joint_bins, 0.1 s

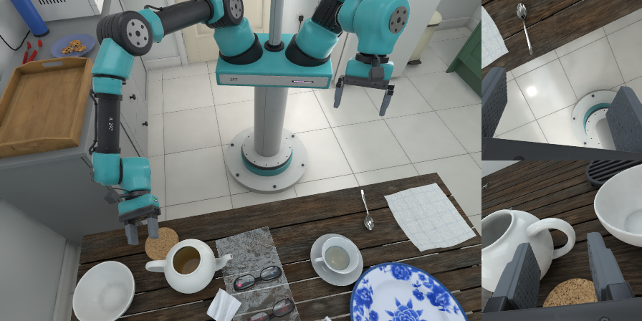R joints 19 61 67 113 36 41, 868 -324 109, 92 34 -21, 30 -94 -18, 46. L joints -14 16 125 -55 28 -144, 575 204 325, 43 -3 -90, -33 -94 -13, 94. Camera 1098 -24 817, -57 -8 -82, -9 100 -3

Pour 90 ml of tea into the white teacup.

127 130 124 124 125 131 85 128 128 128 128 128 128 255
